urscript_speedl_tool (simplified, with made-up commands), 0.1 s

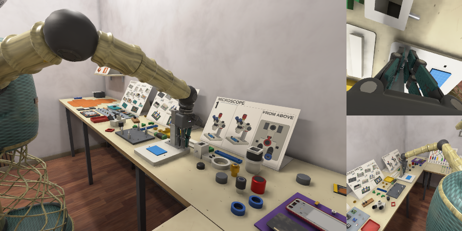R 51 342 808, -6 100 6, -75 0 -66, 10. Base. Camera 393, 0 25 97, 100 -2 0

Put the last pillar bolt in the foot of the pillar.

speedl(in_tool([0.004, 0.000, 0.023, 0.00, 0.00, 0.00]), a=5)
rq_move(255)
set_base([0.000, 0.000, 0.00])
